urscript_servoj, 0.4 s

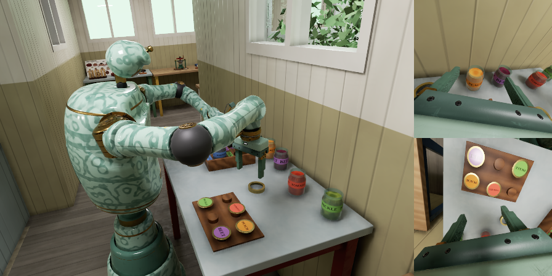R joints 111 51 -101 105 -114 105 -16, 469 -249 208, 0 1 -100, -59 81 1, 78. L joints 89 52 -106 112 13 -56 -69, 611 198 169, 92 -20 -35, -22 -98 0, 100. Torso joints 353. Base. Camera 249 -993 662, 10 91 -40, 99 -14 -6
servoj([1.9360, 0.8877, -1.7659, 1.8372, -1.9914, 1.8410, -0.2793]) # right
rq_move(74) # right
servoj([1.5567, 0.9009, -1.8521, 1.9581, 0.2338, -0.9749, -1.1985]) # left
rq_move(22) # left
set_torso([0.353])
set_base([0.000, 0.000, 0.0000])

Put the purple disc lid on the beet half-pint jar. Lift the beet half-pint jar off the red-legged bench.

servoj([1.8890, 1.0323, -1.7993, 2.0096, -2.0389, 1.7716, -0.3141]) # right
servoj([1.5003, 0.7012, -1.7997, 1.8181, 0.3309, -1.1686, -1.1200]) # left
set_base([0.000, 0.000, 0.0004])
